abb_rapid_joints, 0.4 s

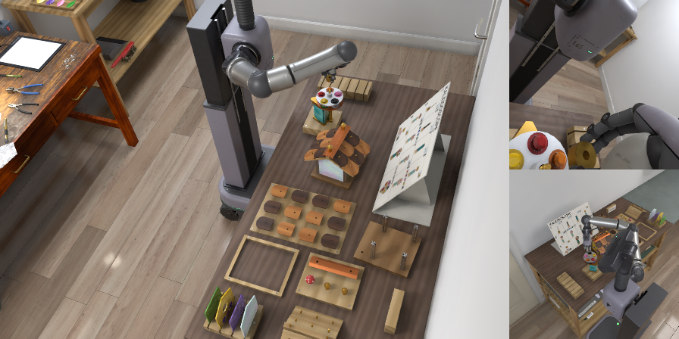R joints 125 46 70 89 -29 -97 -89, 411 -113 250, 0 0 -100, -71 71 0, 21, tips 13 22 104, 21 56 105, 6 56 105, -8 36 46. Torso joints 737. Base. Camera 864 -1493 1527, -33 54 -77, 92 37 -13
MoveAbsJ [124.8,45.6,70.1,89.5,-29.3,-97.4,-89.3], vmax, fine, tool0;
g_MoveTo 20.8;
Set_thumb [13.1,22.3,104.5];
Set_index [20.6,55.6,105.4];
Set_middle [5.6,55.8,104.6];
Set_ring [-8.3,36.5,46.4];
Set_torso [736.7];
Set_base [0.0,0.0,0.0];

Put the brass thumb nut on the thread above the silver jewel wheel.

MoveAbsJ [122.9,46.4,68.5,91.2,-30.5,-95.5,-90.4], vmax, fine, tool0;
g_MoveTo 5.3;
Set_thumb [14.4,32.5,102.2];
Set_index [19.5,49.1,103.6];
Set_middle [5.5,52.6,103.5];
Set_ring [-8.3,36.5,46.3];
